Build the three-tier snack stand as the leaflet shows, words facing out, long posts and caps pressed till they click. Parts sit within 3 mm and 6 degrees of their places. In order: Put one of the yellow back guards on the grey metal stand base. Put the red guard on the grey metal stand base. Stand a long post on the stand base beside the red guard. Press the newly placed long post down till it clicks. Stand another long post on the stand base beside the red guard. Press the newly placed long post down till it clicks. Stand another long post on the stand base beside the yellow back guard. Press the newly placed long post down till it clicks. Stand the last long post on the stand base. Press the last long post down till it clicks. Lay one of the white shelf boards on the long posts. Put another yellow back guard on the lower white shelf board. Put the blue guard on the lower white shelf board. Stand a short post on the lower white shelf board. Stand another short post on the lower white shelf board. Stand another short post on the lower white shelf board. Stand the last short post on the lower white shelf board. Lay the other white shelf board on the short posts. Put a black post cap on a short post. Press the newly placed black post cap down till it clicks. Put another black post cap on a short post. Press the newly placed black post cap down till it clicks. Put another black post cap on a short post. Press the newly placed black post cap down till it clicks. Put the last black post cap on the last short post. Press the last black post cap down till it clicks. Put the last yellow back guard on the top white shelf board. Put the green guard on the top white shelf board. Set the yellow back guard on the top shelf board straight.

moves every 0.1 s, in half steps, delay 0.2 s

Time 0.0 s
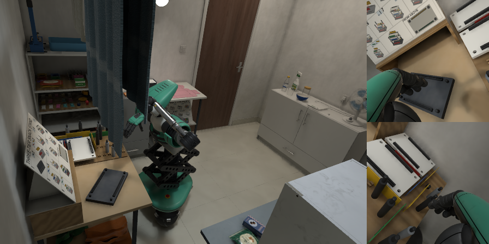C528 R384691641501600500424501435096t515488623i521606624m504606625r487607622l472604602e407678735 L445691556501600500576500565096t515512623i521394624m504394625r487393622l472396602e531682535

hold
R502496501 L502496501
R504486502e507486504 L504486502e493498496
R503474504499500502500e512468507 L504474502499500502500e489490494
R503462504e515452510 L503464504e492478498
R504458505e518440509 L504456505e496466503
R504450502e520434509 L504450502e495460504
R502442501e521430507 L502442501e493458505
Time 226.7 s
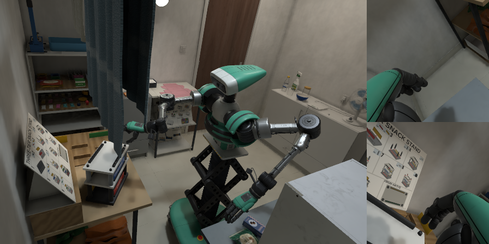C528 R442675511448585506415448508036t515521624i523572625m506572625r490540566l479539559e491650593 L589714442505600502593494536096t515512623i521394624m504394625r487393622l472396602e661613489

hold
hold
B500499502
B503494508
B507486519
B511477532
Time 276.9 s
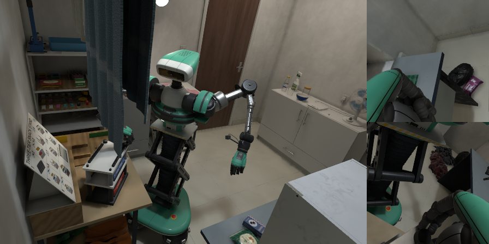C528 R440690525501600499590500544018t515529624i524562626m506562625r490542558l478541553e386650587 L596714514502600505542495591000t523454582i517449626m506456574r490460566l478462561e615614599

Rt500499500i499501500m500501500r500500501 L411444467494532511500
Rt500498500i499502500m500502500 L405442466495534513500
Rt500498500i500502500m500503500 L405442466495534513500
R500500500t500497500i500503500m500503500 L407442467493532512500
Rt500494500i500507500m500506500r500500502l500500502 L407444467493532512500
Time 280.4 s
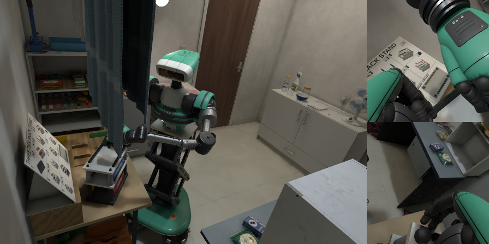C528 R440691526500600500595500468033t515522624i523571626m506571626r490540566l478539560e380648606 L425681499460591511588542476000t521456580i517454624m506456574r490460566l478462560e546661503

hold
R499498502500502500500 L500522500
R499496502500504500500t500503500i500495500m500496500 L500540500
Rt500505500i500493500m500494500 L501548498
Rt500505500i500493500m500494500 L501540498e502514505
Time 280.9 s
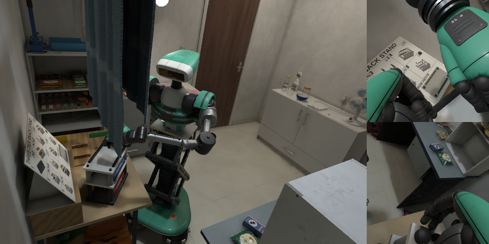C528 R440690526500600500595500468033t515522624i523571626m506571626r490540566l478539560e380648606 L425682499459591511588542477000t521456580i517454624m506456574r490460566l478462560e546661503

Rt500504500i500493499m500494499 L500532500e503508504
Rt500504500i500493499m500494499 L500524500
Rt500504500i500498500m500499500 L500522500
R499500502t500506499i499497499m500497499 L500518500
Rt502521493i498489496m500490495r500500498l501500498 L500510500
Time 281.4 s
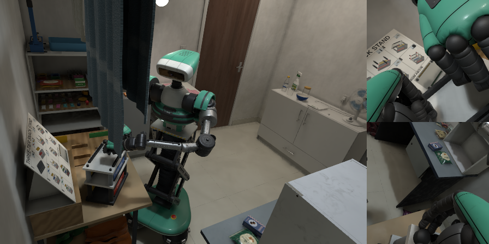C528 R440690526500600500594500467019t515529625i524562626m506563626r490540566l478539560e380648606 L425693499459591511588542477000t521456580i517454624m506456574r490460566l478462560e547666504

Rt504533485i497482492m499482491r500500497
Rt505537482i497480491m499481490l501500497 Li500498501
Ri496479491m500480490r500500497
Rr500500497l501500497
Rt503527487i498485494m499483492r500500497
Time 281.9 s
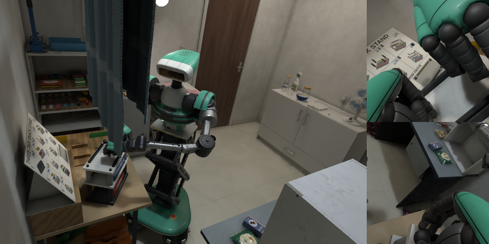C528 R440690526500600500594500467013t515533623i524561625m504562625r490540563l479539557e380648606 L425694499459591511587542477000t521456580i517453624m506456574r490460566l478462560e547667504

Rt502525488m497484492r500500497l500500498
Rt502521490i499487495m498486493l500501498 L497510501i499499500
Rt503517493i498490497m500488495r499501498 L497514501
Rt502512496i498493498m501490496l500501499 L498520499i499500500
Rt501506498i498496499m501493497r499502500l500501500 L498526499i499497501
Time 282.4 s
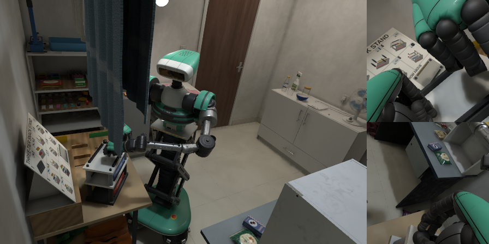C528 R441689526500600499594499467006t515538622i524557624m505561625r491540559l479539554e380648606 L425694499459590511587543477000t521456580i517452624m506456574r490460566l478462560e547667504

Rt500501500i498499499m501496498r500501502l500500501 L498528499i499498501
Rt500500501i499500500m500497499r500500503l500499502 Li500499500
Rt501501500l500499503 L496528500
Rm500498499r500500502 Li500501500
Li500502499
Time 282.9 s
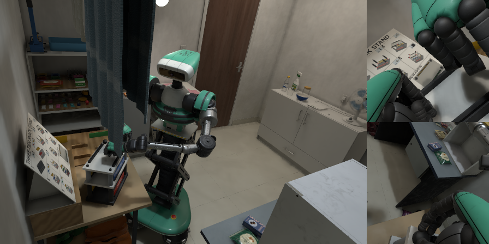C528 R441689526500600499594500466009t516536623i523558625m506561625r490541560l478540554e380648606 L426694499458590511587544477000t521456580i517451625m506456574r490460566l478462560e547667505

Rt500501500 Li500503499
Rt500501500m500499500r500500499l500500499 Li500501500
Rt500499500i500501500m500501500 Li500503499
Rt500498500i500502500m500502500 Li500502499
Rt500497500i500503500m500503500 Li500501500
Rt500496500i500504500m500503500 Li500502499
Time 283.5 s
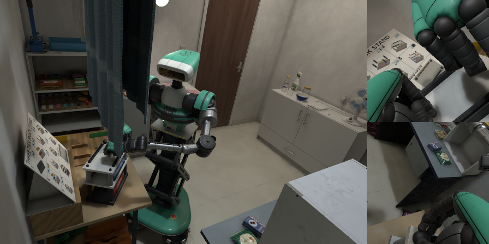C528 R441689526500600499594500466010t515535623i523558625m506562625r490541561l478540555e380648606 L426694499457590511587544477000t521456580i517452625m506456574r490460566l478462560e547667505

Rt500495501i500506501m500505501
Rt501495501i500506501m500505501
Ri500504500m500503500 Li500503499
hold
R497502496499500497500t499499500i500502500m500499499r500500502l500500502
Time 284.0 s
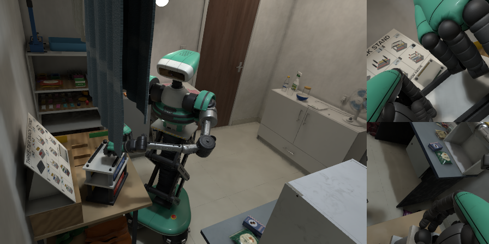C528 R441690526500600500594500467022t516529623i523564625m506568626r490541561l478540555e380648606 L425694499457590511587544477000t521456580i517452624m506456574r490460566l478462560e547667505

R497504496499500493500m501499500r500499503l501499502
R495504497497500492500t499502501i500498501m501496500r500499505l501499504
R495504497498500495500m501496500
Rt500503500i500496500m500495500
Rt500502500i500494500m499500500 Li501504498
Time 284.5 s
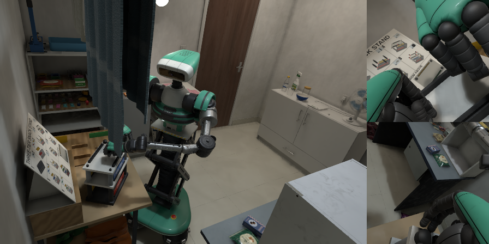C528 R441690526504600498594496467022t515529624i523565625m506566625r490540565l479539559e380649607 L425694499457590511587544477000t521456580i517452625m506456574r490460566l478462560e547667505

Rt500499500
Rt500502499i500499499m500498499
Rt501511497i499496498m500494498r500500498l500501498
Rt501513497m500493498r500500497l501500497 Li501506498
Rt501513497i499494499m500493498r500500497l501500497
Rt501515496i499493498m500492497r500500497l501501497 Li501508497
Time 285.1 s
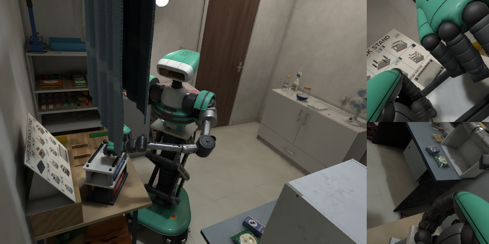C528 R441690526504600498594495467017t515531624i524562625m506564625r490540565l479539558e379649608 L425694499457590511587544477000t521456580i517452624m506456574r490460566l478462560e547667505

Rt501516495i499492497m500491497r500500497l501500497 Li501508497
Rr500500497l500500498 Li502509496
Rr500500497l500500498 Li502510496
Rl500501498 Li502509496
Rt501515495r500501497
R497502496 Li500508496
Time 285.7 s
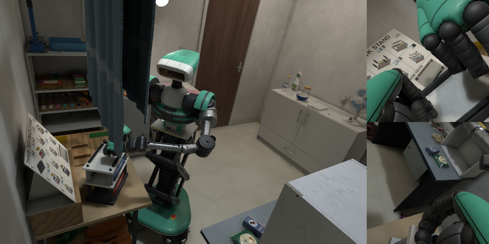C528 R441690526504600498594495467016t515531624i524561625m506564625r490540559l479540553e379649608 L425693499457590511587544477000t521456580i519454624m506456574r490460566l478462560e547667505

R496502495l500501499 Li500509496
Rm499491496r499501499 Li501508496
hold
Rt501516495r500501499l500501499 Li501509496
Rt502520493i498490497m500489496r500502499 Li501508496
R497500496t502522492i498489496m500488495 Li502509496
R497496496
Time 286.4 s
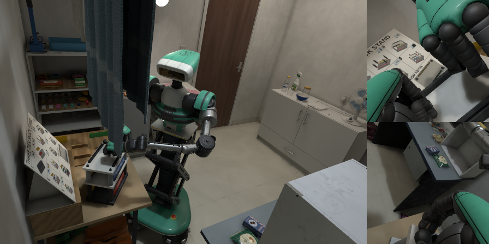C528 R440691526504600498594495467016t516532624i524561625m506564625r490542556l478542551e380649607 L425693499457590511587544477000t521456580i517454624m506456574r490460566l478462560e547667505

R497494496
R497492496 Li501510495
R497488496
R497488496
R497490496t502522492i498488496m499487494 Li502509496
Rt500509497i498492498m500490495
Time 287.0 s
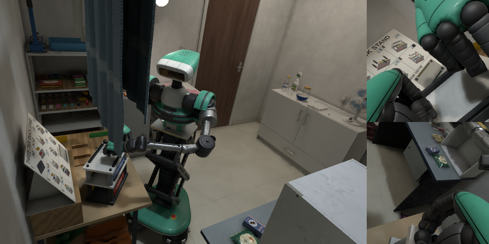C528 R440689526504600498594495467009t516537623i524559624m506562625r490543556l478542551e380649607 L425693499457590511587544477000t521456580i518454623m506456574r490460566l478462560e547667505

Rt499503500i499495499m500492497r500499501l500499501
Rt499498501i499499500m500495498r500499503l501499502 Li501510496
Rm500496498r500499502l500499501
Rt500501500i500499500m500499500r500501500 Li500512494
R498506499t500501499i501501500m500503501r500501498l500501499
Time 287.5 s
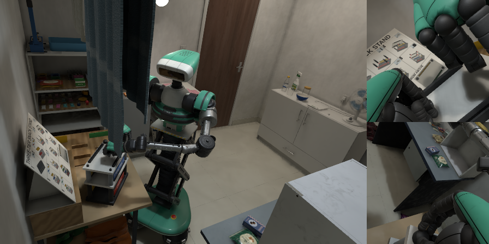C528 R440689526504600498594495467008t516537623i523558625m506562626r490542557l478541552e380648607 L425693499457590510587544477000t521456580i520454624m506456574r490460566l478462560e547667505

Rt500500499i501502500m500504501
Rt500498500i500503500m500505501l500501499 L502528496i503511495
Rt500497500i500503500m500505501 L502510496
R497502496t500495500i500505500m500505500 L502484496
R499488497502500501500t500489501i500509501m500505500r500498503l500500503 L504456497i502509495
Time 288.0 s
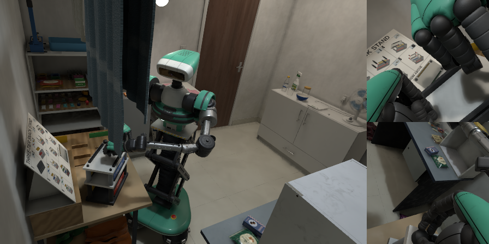C528 R440689526504600498594495467011t516536623i524560625m506564626r490543556l478542551e380649607 L425693500458590511587544477000t521456580i518457623m506456574r490460566l478462560e547667505

R501468498503500504500i500510501r500497504l501498505e499482493 L509432500i499500500
R502456501502500505500i500506500r500498506l501498506e501476489 L534444500504496502500i499495502e537474490
R504456502502500505500i500501500 L564468498512488504500i499494503
R504470500t500498501 L592488492518482505500i499496502
R503486499501500503500r500500502l500500502 L607500491520480506500i499497501
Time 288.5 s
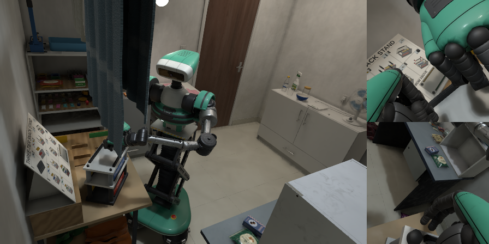C528 R440683526502600499594498467030t516525624i524571625m506570626r490540562l478540557e380645606 L429683499458590511588543479000t521456580i518459622m506456574r490460566l478462560e554662503

Rr500500502 L613506492521478507500i499497501
Rr500500502 L614514495523476508500i500498501e625502541
Rr500500502l500499501 L606532501523474508500e621498550
L596554508523474508500i500498501
L582576516526474507500
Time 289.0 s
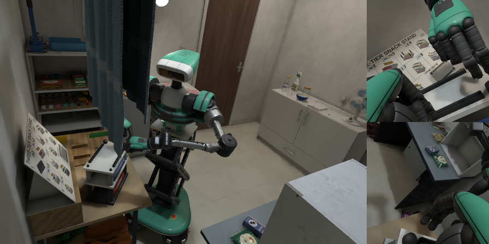C528 R440680525500600500594500467031t515524625i524570625m506570626r490540565l478540559e380644605 L454683497451586517587549502000t521456580i517454624m506456574r490460566l478462560e579664508

Rl501500500 L571584520525474509500
L559584520521476507500
L550572517518480505500
L530544511512488504500
hold
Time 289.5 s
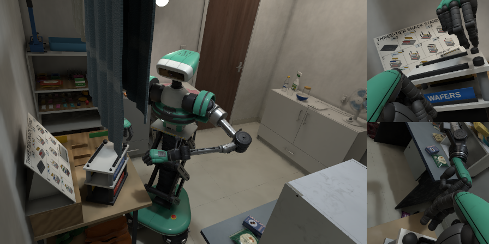C528 R440680525500600500594500467031t515524625i524570625m506570626r490540566l479539560e380644605 L474700501441578521579552532000t521456580i518453624m506456574r490460566l478462560e601665523

hold
hold
hold
hold
R502500501
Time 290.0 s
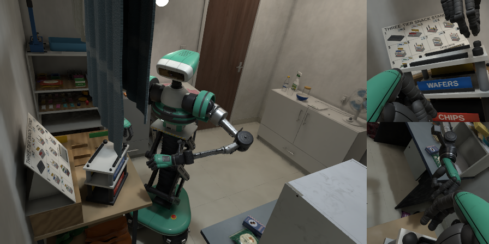C528 R440680525500600500594500467031t515524625i524570625m506570626r490540566l479539560e380644605 L477705503438575522576551539000t521456580i518453624m506456574r490460566l478462560e604666527

R503498504
L500500500
hold
R500500500
hold
R497496501
R490482511
R482472517
